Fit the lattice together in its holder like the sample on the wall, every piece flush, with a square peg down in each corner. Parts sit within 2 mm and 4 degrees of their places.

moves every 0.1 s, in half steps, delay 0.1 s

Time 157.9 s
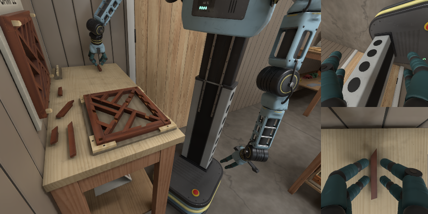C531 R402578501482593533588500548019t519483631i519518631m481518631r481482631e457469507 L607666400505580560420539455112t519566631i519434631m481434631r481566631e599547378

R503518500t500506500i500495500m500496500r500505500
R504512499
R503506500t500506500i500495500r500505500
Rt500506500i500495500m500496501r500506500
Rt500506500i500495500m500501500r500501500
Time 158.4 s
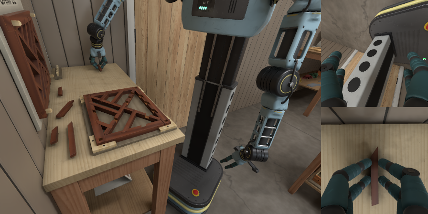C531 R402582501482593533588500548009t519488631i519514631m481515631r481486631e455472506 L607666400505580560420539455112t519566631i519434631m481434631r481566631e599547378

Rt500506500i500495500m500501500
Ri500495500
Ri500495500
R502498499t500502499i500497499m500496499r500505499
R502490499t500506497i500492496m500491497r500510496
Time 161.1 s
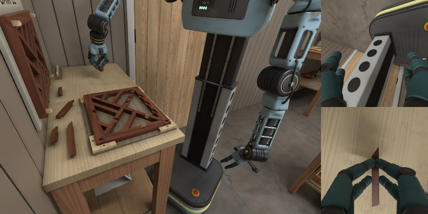C531 R417570459475592529576500565000t519495631i519508631m481515631r481488631e451477501 L607666400505580560420539455112t519566631i519434631m481434631r481566631e600547378

R559498346500480500500
R559496346500480500500
R559496346500480500500
R559496346501478502500e475582385
R560498345501478502500
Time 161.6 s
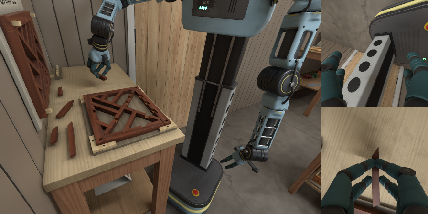C531 R427570430471592526567500574000t519495630i519508630m481515631r481489631e445492488 L607666400505580560420539455112t519566631i519434631m481434631r481566631e600547378

R559498344500478503500
R560498345498478501500
R559496346498478501500
R560496348498478501500t500502499
R558500349498480501500
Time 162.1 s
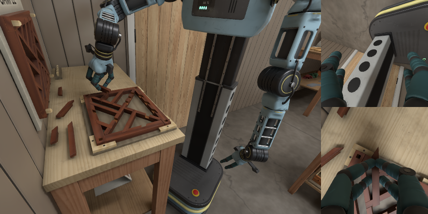C531 R440569395467592521553500585000t519495630i519508630m481515631r481489631e445508454 L607666400505580560420539455112t519566631i519434631m481434631r481566631e600547379

R558506352498480501500
R551514370498482501500
R540524398498484501500
R526524435498488501500
hold
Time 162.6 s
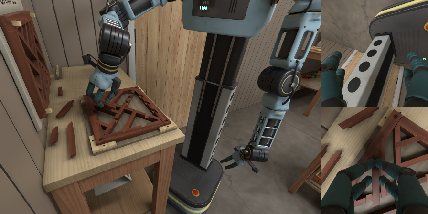C531 R450572368464592518543499591000t519495630i519508630m481515631r481489631e454511431 L607666399505580560420539455112t519566631i519434631m481434631r481566631e600547379

hold
hold
hold
hold
R501500502
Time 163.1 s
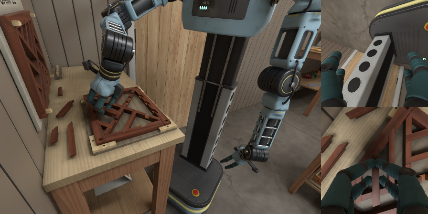C531 R451573365463592516540500591000t519495630i519508630m481515631r481489631e455511430 L607666400505580560420539455112t519566631i519434631m481434631r481566631e600547379

hold
hold
R501500504t500503499
hold
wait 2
R498500501502502499500
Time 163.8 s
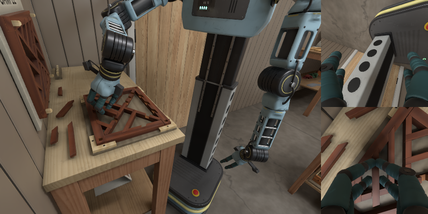C531 R451574365463592516540500591000t519495630i519508630m481515631r481489631e455511430 L607666400505580560420539455112t519566631i519434631m481434631r481566631e600547379

R496502501
R496504501502502499500
R498508501
R501510502
R502512503
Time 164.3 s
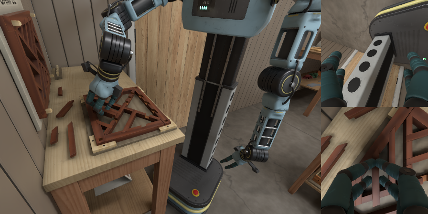C531 R450575365464592517542499591000t519495630i519508630m481515631r481489631e455512430 L607666400505580560420539455112t519566631i519434631m481434631r481566631e600547379

R502514503
R501514502
R501514502
R501514502
R500512503t500502499
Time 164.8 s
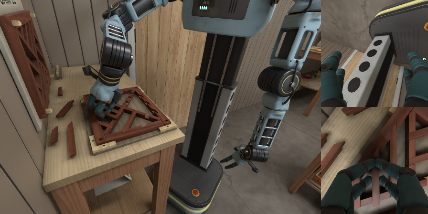C531 R450578365464592518542499591000t519495630i519508630m481515631r481489631e456513429 L607666400505580560420539455112t519566631i519434631m481434631r481566631e600547379

R500512503
R500510503
R501508502
hold
hold
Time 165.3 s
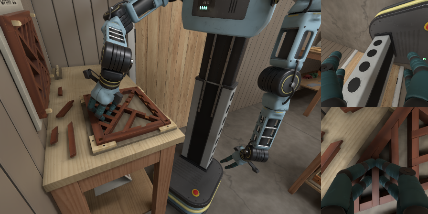C531 R450580365464592517542499591000t519495630i519508630m481515631r481489631e456513429 L607666400505580560420539455112t519566631i519434631m481434631r481566631e600547379

hold
Rt500501500i500498499r500504498
Rt500495501i500503500m500498499r500500499
Rt500489501i500508501m500501500r500496500
Rt500488501i500509501m500502500r500495500
Rt500488500r500495500
Rt500492500i500504500r500497500
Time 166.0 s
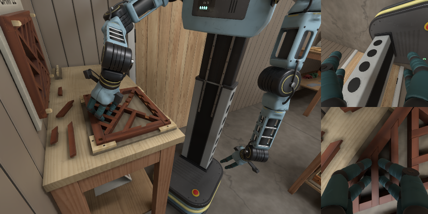C531 R450580365464592517542499591012t519486631i519515631m481516631r481485631e456513429 L607666400505580560420539455112t519566631i519434631m481434631r481566631e600547379

hold
hold
R500490503t500501500i500496499m500496499r500503499
R500476503t500505499i500490497m500491497r500508497
R497462510496508501500t500504499i500492497m500493497r500507498
R494458522490520503500t500499500i500501499m500501499r500499500
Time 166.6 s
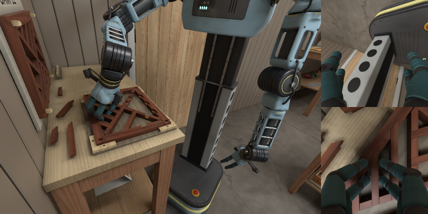C531 R450578365464592517542499591013t519483630i519513630m481513630r481487629e455513430 L607666400505580560420539455112t519566631i519434631m481434631r481566631e600547379

R480464546478542504500t500493501i500511501m500510501r500490502
R457474569465566507500t500492501i500514502m500513502r500487502
R433482587453588508500t500494501
R418492596449600509500
R409498598446604506500
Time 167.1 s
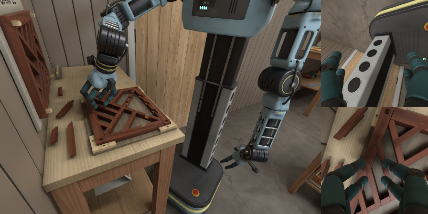C531 R445572374466593512568516572028t519477631i519522630m481521631r481478631e449512443 L607666400505580560420539455112t519566631i519434631m481434631r481566631e600547379

R404502594447606503500
R398502591446608501500
R394502589447608500500
R390502587448608497500
R386502585450606493500
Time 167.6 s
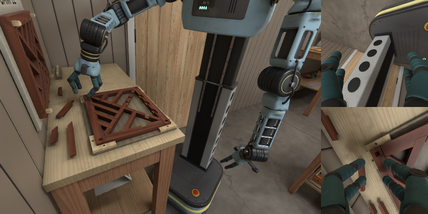C531 R422573395468595499594531487032t519476631i519524631m481523631r481476631e445508473 L607666400505580560420539455112t519566631i519434631m481434631r481566631e600547379

R383506580450606491500
R380512577449606489500
R390520564454594490500
R408526548464574490500
R436526529477548493500
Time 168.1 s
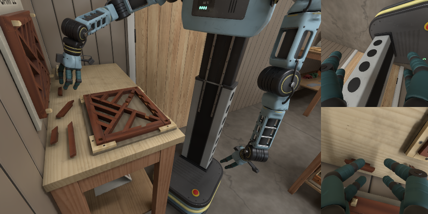C531 R400575409471595489564511424032t519476631i519524631m481523631r481476631e446503483 L607666400505580560420539455112t519566631i519434631m481434631r481566631e600547379

hold
R488508504494510499500
hold
hold
hold
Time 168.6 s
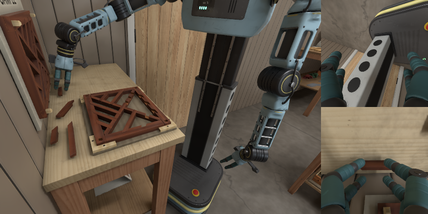C531 R392579413471595485546500411032t519476631i519524631m481523631r481476631e447504483 L607666400505580560420539455112t519566631i519434631m481434631r481566631e600547379

hold
hold
R504496499
R506496498
hold
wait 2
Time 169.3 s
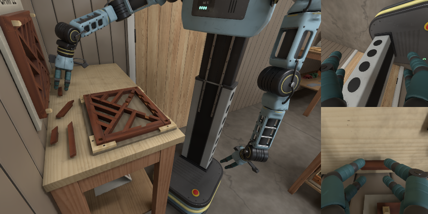C531 R392578412471595485546500411032t519476631i519524631m481523631r481476631e447504483 L607666400505580560420539455112t519566631i519434631m481434631r481566631e600547379

hold
R496512495
R491524492
R491528492
R498522497
R511512504
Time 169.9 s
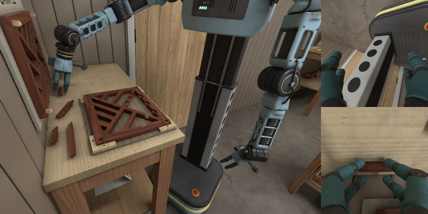C531 R391581411471595485546500411032t519476631i519524631m481523631r481476631e447506480 L607666400505580560420539455112t519566631i519434631m481434631r481566631e600547379

R523504513
R531500517
R535498519
R535498519
R536498518
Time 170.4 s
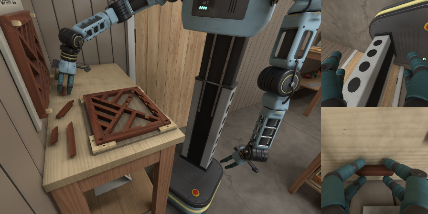C531 R394583413471594485546500411032t519476631i519524631m481523631r481476631e447505483 L607666400505580560420539455112t519566631i519434631m481434631r481566631e600547379

R536498518
R536498518500498500500
R536498518
R533500517
R525500513
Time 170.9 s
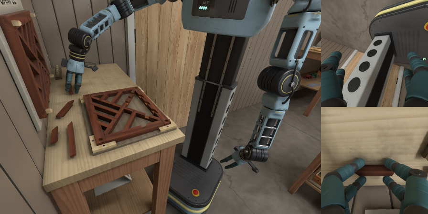C531 R402583417471594485547500412032t519476631i519524631m481523631r481476631e448500490 L607666400505580560420539455112t519566631i519434631m481434631r481566631e600547379

R516498508
R507492502
R500484500
R499472498
R499466498
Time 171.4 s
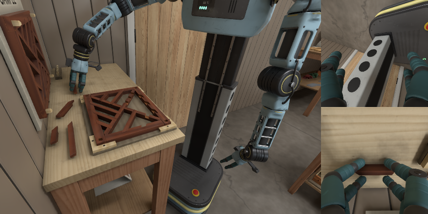C531 R404582418471594485547500412032t519476631i519524631m481523631r481476631e448499491 L607666400505580560420539455112t519566631i519434631m481434631r481566631e600547379

R502472499
hold
R503492500
hold
hold
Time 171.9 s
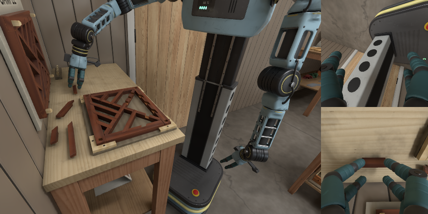C531 R404578418471594485547500412032t519476631i519524631m481523631r481476631e448496491 L607666400505580560420539455112t519566631i519434631m481434631r481566631e600547379

hold
R501494502508488501500t500505500i500496500m500496500r500505500
R501490502520472503500
R498488501537444502500t500505500i500496500m500496500
R495486504550420499500t500503500i500496500m500496500r500504500
R495486504559404495500t500503499i500497499m500497499r500504499
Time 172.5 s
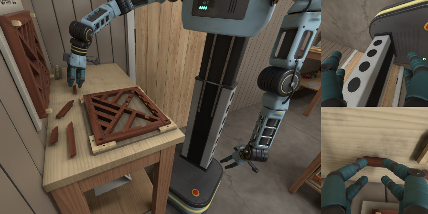C531 R403577419472595489558508419024t519481631i519521631m481520631r481480631e447497490 L607666400505580560420539455112t519566631i519434631m481434631r481566631e600547379

R495486506564396491500t500506498i500491497m500491497r500509497
R495486506563392487500t500502500i500498500m500498500r500502500
R495488506563392480500t500504499i500494498m500494498r500506498
R495490504560392474500t500497501i500503502m500503502r500496502
R495494504558398470500
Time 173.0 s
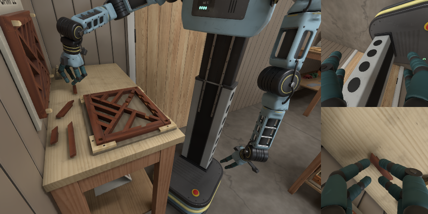C531 R402575420478597513596524486014t519485630i519515630m481515630r481486630e445503480 L607666400505580560420539455112t519566631i519434631m481434631r481566631e600547379

R497496502546416472500i500503502
R497498502534438479500
R501500502520464487500
hold
hold
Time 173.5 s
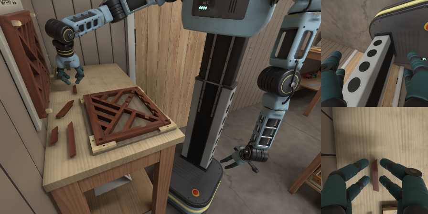C531 R401574421483593533589501546019t519483631i519517631m481517631r481483631e444505470 L607666400505580560420539455112t519566631i519434631m481434631r481566631e600547379

hold
R501498502
hold
R501504502
R501518502
R503530500
R502534499
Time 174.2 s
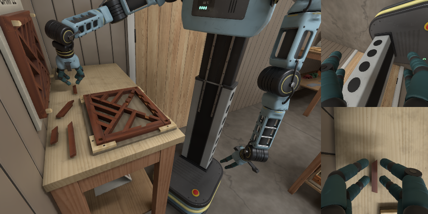C531 R401575421482593533588500547019t519483631i519517631m481517631r481483631e444506469 L607666400505580560420539455112t519566631i519434631m481434631r481566631e600547379

R502530499
R503524500
R503516500t500504500i500495500m500495500r500505500
hold
Rt500504500i500495500m500495500r500505500
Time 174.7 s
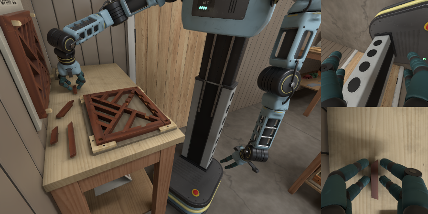C531 R401582421482593533588500547018t519483631i519517631m481517631r481483631e445508467 L607666400505580560420539455112t519566631i519434631m481434631r481566631e600547379

Rt500504500i500495500m500495500r500506500
R501500502t500504501i500495500m500500499r500501500
Rt500504500i500495500m500500499r500500499
R501500502t500505500i500495500m500500499r500500499
Rt500506500i500495500
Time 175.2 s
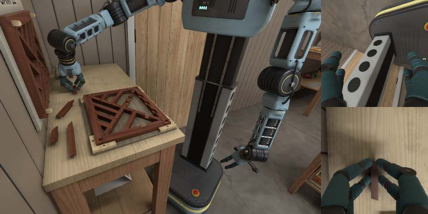C531 R401582421482593533588500547003t519490631i519509631m481514631r481486632e445508467 L607666400505580560420539455112t519566631i519434631m481434631r481566631e600547379

R503494500
R503486500t500502499i500495498m500495499r500506498
R503476500t500501498i500495497m500495498
R503466500m500495498r500506498
R501462502
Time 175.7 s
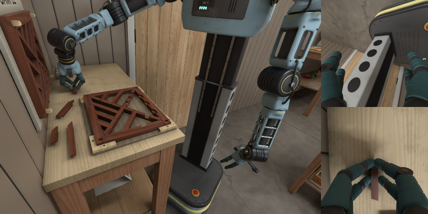C531 R401580421482593533588500547000t519493631i519506631m481514631r481487631e445507468 L607666400505580560420539455112t519566631i519434631m481434631r481566631e600547379

R501464502
R503472500
hold
hold
hold
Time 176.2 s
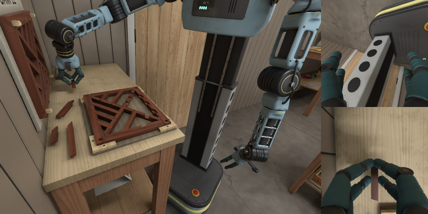C531 R401575421482593533588500547000t519492631i519506631m481513631r481487631e444505470 L607666400505580560420539455112t519566631i519434631m481434631r481566631e600547379

hold
R515486491500486500500
R531476478500472500500
R560470456500446500500
R585474437500426500500
R605482424500408500500
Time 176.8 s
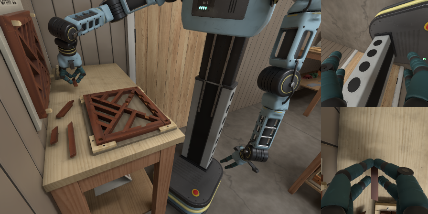C531 R404572418478593530581500558000t519492631i519506631m481513631r481487631e444504471 L607666400505580560420539455112t519566631i519434631m481434631r481566631e600547379

R615490417502402499500
R620494413500400497500
R623496411500398497500
R625498409499398498500e501510472
R626498411499398498500 Le490500497
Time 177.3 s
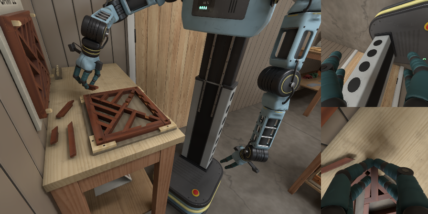C531 R426569401464593510527500596000t519492631i519506631m481513631r481487631e444506470 L607666400505580560420539455112t519566631i519434631m481434631r481566631e600547379

R627496410499398498500
R627496410499398498500
R629496408499398498500
R631498412499398498500
R633498413499398498500
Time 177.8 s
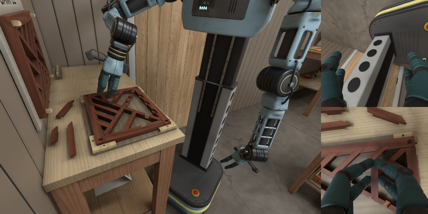C531 R455569379468593482449499586000t519492631i519506630m481513631r481487631e445510459 L607666400505580560420539455112t519566631i519434631m481434631r481566631e599547378

R634498415499398498500
R631502414499398498500
R626508421499402498500
R602518436499420498500
R576524454499440498500
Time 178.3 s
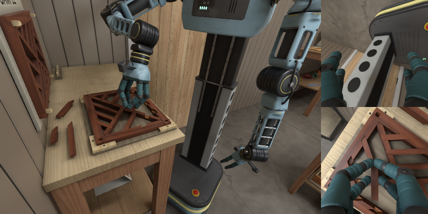C531 R479569363485593466407499538000t519492631i519506630m481513631r481487631e448512447 L607666400505580560420539455112t519566631i519434631m481434631r481566631e599547378

R543520474497466500500
hold
R506504498499494498500
hold
hold
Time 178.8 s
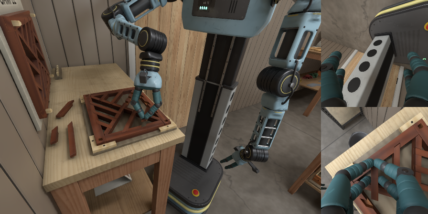C531 R489573357495593463401500512000t519492631i519506630m481513631r481487631e451514441 L607666400505580560420539455112t519566631i519434631m481434631r481566631e599547378

hold
R498502501497502500500
R497506502
R498508501
R498510501
